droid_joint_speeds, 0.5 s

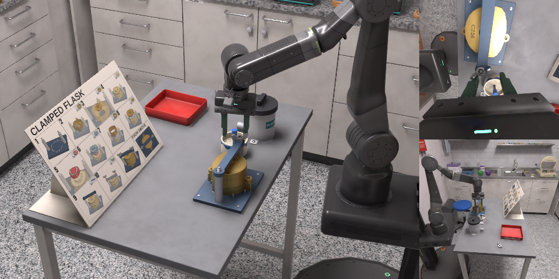R joints -23 15 96 0 69 -71, 438 91 128, 0 0 -100, 100 7 0, 47. Torso joints 368. Camera 140 1516 1063, 21 -81 -55, -97 -25 -1

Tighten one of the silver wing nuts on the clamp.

[-0.10, -0.05, 0.06, 0.00, -0.02, -0.51, 0.56, 0.000]
